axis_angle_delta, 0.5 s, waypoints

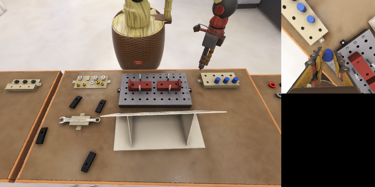R 371 351 166, 0 1 -100, 81 -59 0, 24. Base. Camera 958 61 709, -59 -4 -81, -2 100 -4

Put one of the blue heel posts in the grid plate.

position: -2.0 -14.5 -0.7; rotation: -0.07 0.00 -1.00 7.9; gripper: 1.9
base: 0.0 0.0 0.0
